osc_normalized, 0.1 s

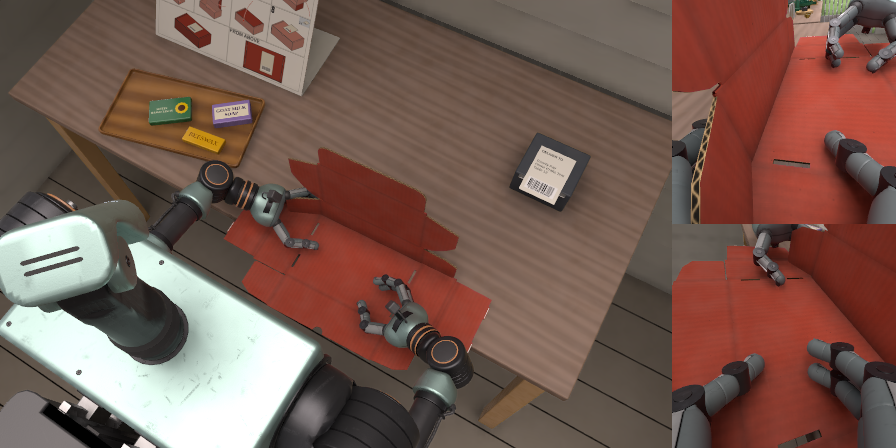R 353 -79 800, 28 83 -48, 96 -23 17, 37, tips 0 -26 144, 12 28 147, -12 28 146. L 431 95 801, 24 -89 -38, -97 -20 -15, 72, tips 0 44 145, 12 -45 147, -12 -45 147. Base. Camera 15 -281 2030, 32 26 -91, 52 -85 -6

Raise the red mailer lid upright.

[-0.008, 0.009, 0.037, -0.005, -0.006, 0.016, 0.28, 0.000, -0.013, 0.000, 0.000, 0.013, 0.000, 0.000, 0.012, 0.000, 0.002, 0.001, -0.001, 0.000, 0.000, 0.000, -0.20, 0.000, 0.000, 0.000, 0.000, 0.000, 0.000, 0.000, 0.000, 0.000, 0.000, 0.000, 0.000]
